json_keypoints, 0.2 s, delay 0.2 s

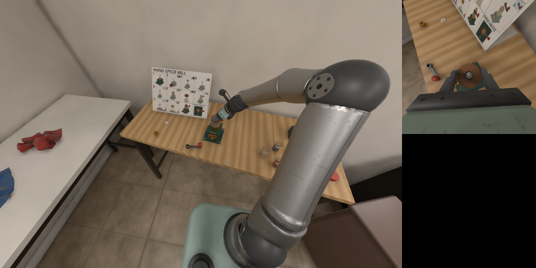R 575 160 151, 28 50 -82, 88 -48 1, 57. Base. Head 9 51. Camera 7 162 695, 62 9 -78, 15 -99 0
{"arm": {"points": [541.3, 99.8, 249.4, 540.8, 178.6, 150.9, 608.7, 141.6, 151.3]}, "base": [0.0, 0.0, 0.000], "head": [0.152, 0.896]}

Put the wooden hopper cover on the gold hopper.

{"arm": {"points": [541.2, 99.8, 242.4, 545.1, 176.2, 143.9, 604.2, 143.9, 144.3]}}
